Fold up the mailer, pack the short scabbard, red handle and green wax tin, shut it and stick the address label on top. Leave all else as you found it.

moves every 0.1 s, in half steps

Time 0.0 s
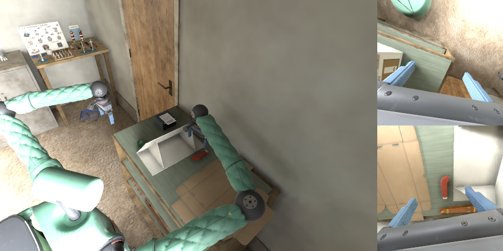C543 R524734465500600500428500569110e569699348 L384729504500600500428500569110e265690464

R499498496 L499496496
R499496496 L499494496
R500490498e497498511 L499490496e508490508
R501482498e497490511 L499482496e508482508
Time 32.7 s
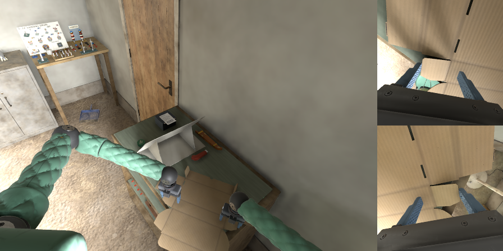C543 R565778368497600501593503463083e623678262 L489778398503600499593497463083e368684417

R475466506 L522466488
R473468509 L524468488
R484480504 L512478491
R501494496 L498492499
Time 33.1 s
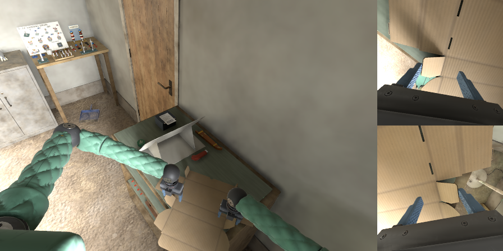C543 R563773369497600501593503463081e623676264 L491773397503600499593497463081e371682419

R522510488 L479510505
R531522484 L467522510
R521534487e498514499 L473536507
R506540492e493518512 L488540501
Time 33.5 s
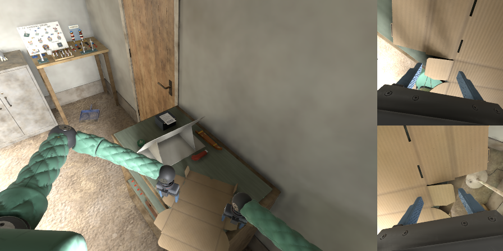C543 R568779366496600502593505463080e624677260 L486779399504600498593495463080e365683417

R496528501 L501528498
R489510505 L511510495
R483490506 L515492492
R481478505500500500493 L518478489500500500493
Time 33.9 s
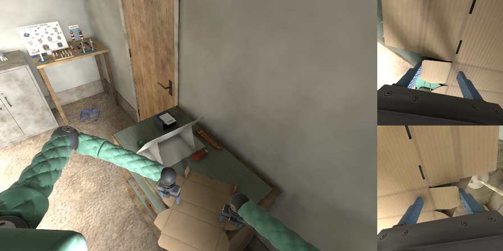C543 R566782367496600502593505463080e623679262 L488782399505600498593495463080e367685417

R477468506 L521468487
R467462510500500500481 L529462485500500500481
R458466514 L538464480
R454476515501500504496 L548474478499500496494
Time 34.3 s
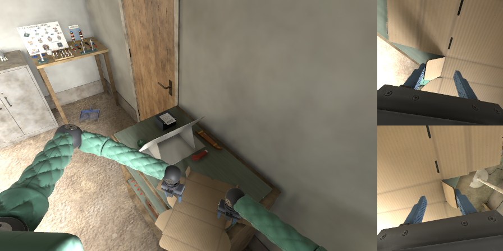C543 R559774370497600501593504463060e623677266 L494773396503600499593497463060e372683418

R455480519 L551480479
R449488519 L552488477e557504505
R443502518 L555504472
R443520518e474520554 L551520473
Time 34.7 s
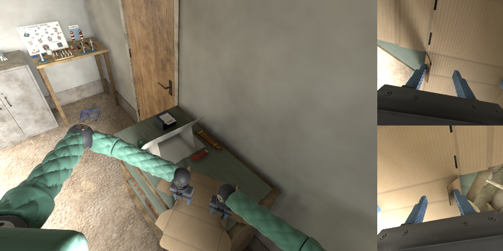C543 R549773374495600502593505462060e620678273 L506773391504600498593496463060e383684420

R454536515 L540536478
R464540513 L529542485
hold
R500498498 L498498500
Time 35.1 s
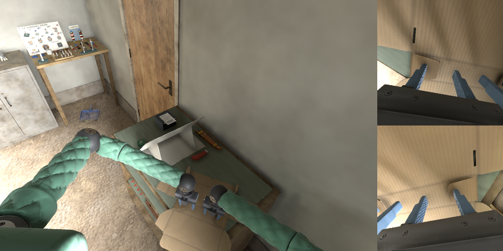C543 R543780377495600502593505463060e616683279 L511780389504600498593495463060e391689418

R512476491 L486474503
R519460487500500500504 L479460505500500500504
R526446488 L471446509
R530438487500500500505 L468438512500500500505
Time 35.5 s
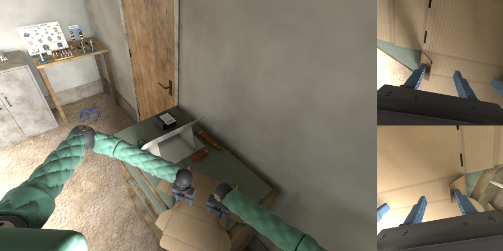C543 R548771374495600502593505463065e619678275 L506771391504600498593495463065e386685419

R530440487 L468442512
R522452488 L475454508
R513472493 L487472505
L496490499
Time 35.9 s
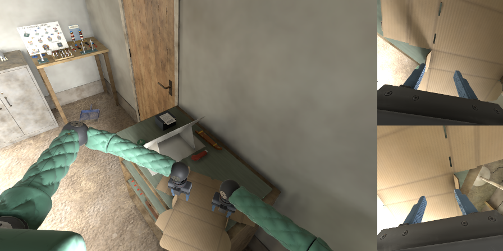C543 R552763373495600502593505462065e622673270 L502763393505600498593495463065e379680420

L498498499
Le509498502
Re497498511
hold
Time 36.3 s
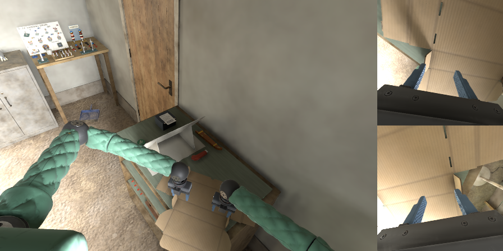C543 R552763373495600501593505462065e622673270 L502763393504600498593495463065e380679420

hold
hold
hold
R518496506502500500509 L496496515500500500510
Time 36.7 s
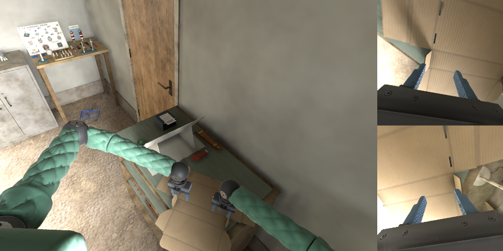C543 R552763373495600502593505463065e622673270 L502763393504600498593495463065e380679420

R540494513502498500514 L488496536500500500514
R567492523 L478494561
R587494528500500500505 L466494580500500498500
R599500525500500500500 L453500586
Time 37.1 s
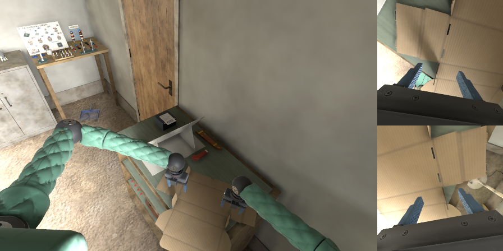C543 R568763378495600502593505463080e623671267 L497763408505600498593495463079e373677420

R603506518e502500493 L440512583500498498500
R607514509500500502500e502504491 L430518577e446496490
R602522504e500512492 L430526568500500498500e450498490
R586546500502500501500e496526499 L443546553500500498500
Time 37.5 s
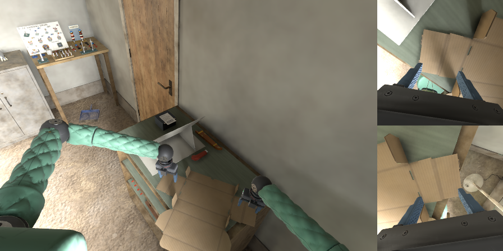C543 R591767381494600502593507463080e625671263 L483768424506600497593493464079e359675417

R562566501502500501500e490538509 L461568536500500498500
R535570500e486540520 L481568517500500498500
R510556500 L495552505
R498538499502500500500 L500534498
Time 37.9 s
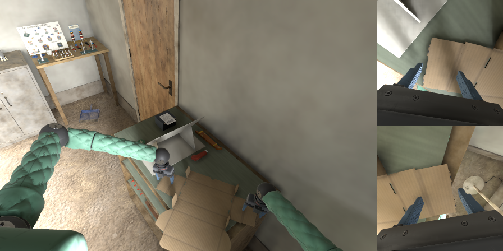C543 R597780381493600502593508463080e623677263 L479780427507600496593492464079e357681416

R495524497 L501520496
R492508500 L506508492
R486500503500500500500 L512504489
R484498504 L516504488
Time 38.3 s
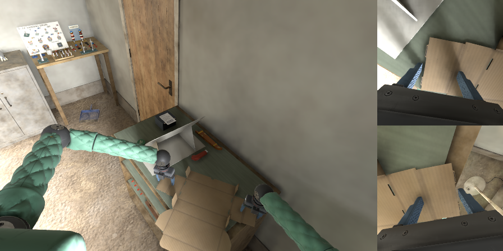C543 R595783382493600503593508463080e622680264 L480783427506600498593493464080e359682416

R486500503500500498500 L516502490
R490496502496500491500 L516500490501500506500
R494492501493500481500 L511496493506500517500
R492488502492498477500 L511490493509500520500
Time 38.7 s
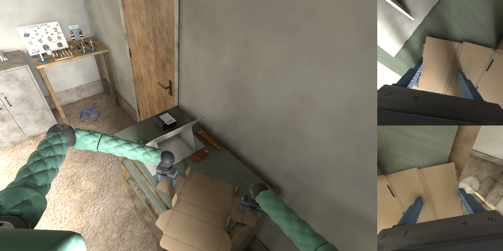C543 R594783382503600499593497463081e622679267 L482782426497600501593503464081e364682417

R492488500490498478500 L511490493509500520500
R488488501490500478500e481486558 L511490493510502522500
R486488503490500476500e479486559 L513490493510502524500
R484490504489498472500 L514490490511502526500
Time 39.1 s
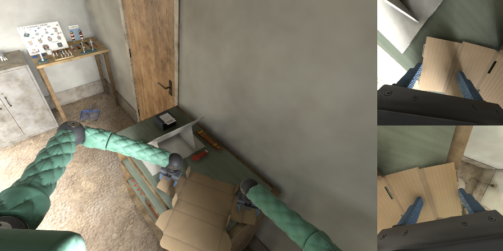C543 R594780382522597492590477464081e619674276 L482780426478597508591524465080e375680420

R484490504489498472500 L516490490511502526500
R481490505490498478500 L518490489510502522500e582494507
R481490505492498485500 L518490489506502517500e567496504
R492494500 L509492494501500504500
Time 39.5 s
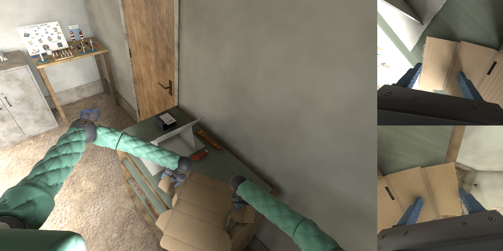C543 R592777383538591485585459466083e616671285 L484778425462591515585541467082e388677421

R507498494504498507500 L494498499496500493500
R518508489510500522500 L479508505490502478500
R523516486512500532500 L473516507488502468500
R516520490515500535500 L476522504487500464500
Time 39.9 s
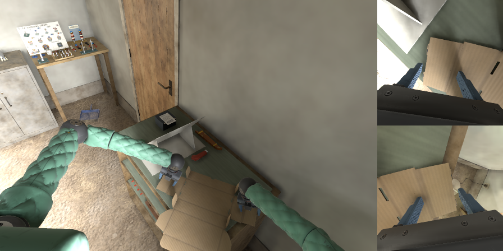C543 R596780382522597491590476465080e619673277 L481780427478597508590524464079e377678420

R505524495514500534500 L489526498488500466500
R496518499513500530500 L501518496487500470500
R490508500510500524500e500520490 L509508494488500478500
R483498504502500508500 L515498492496500493503
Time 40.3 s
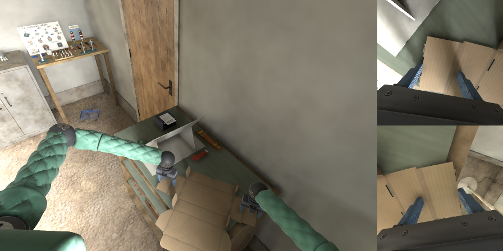C543 R594783382502600499593498463080e622677268 L481783426498600500593502464079e365682417

R481488507496500491500 L518488491504500509500
R473478509494498483500 L524478488509500518500
R465472510494498483500 L533472484509502518496
R454470515 L544468479504502507500e571492512
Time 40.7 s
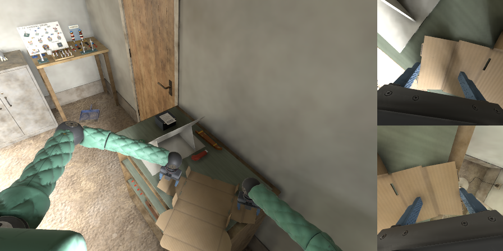C543 R593779383514599494592485463085e620674274 L483779426485599506592516464087e373680419

R443474520501498506487 L554470475498502492486
R430480525510498522500 L567476469490502476500
R426492526514498534479 L574490467486502466486
R440500523511500526500 L564494474489500474500
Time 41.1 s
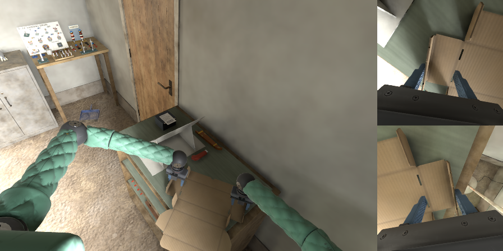C543 R580773388503600499593496463064e619674276 L497774421496600501593504463063e378679420

R447500519505500513496e484516529 L554500475495500487497
R454514513 L540514478499500494500
R465524507 L527524483
R476528504 L518528487
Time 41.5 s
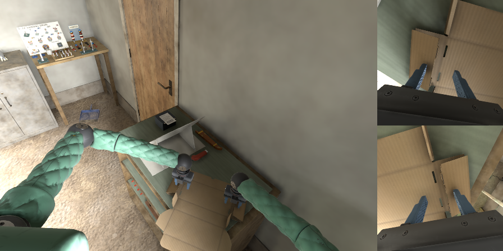C543 R571778391500600500593500464060e617677280 L505778417499600500593501463061e383683420

R484526502 L512526491
R494510501 L505510495
R501492498500500500511 L498492499500500500511
R511472493 L488474503
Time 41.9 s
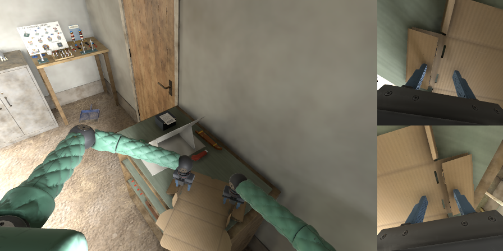C543 R571779391500600500593500464060e616679281 L505779417499600500593501463070e385685419

R518460489500500500519 L481460505500500498518e491480504
R534454486 L465454510
R543460481500500502500 L453458518
R544492479503500505500 L452494516497500497500
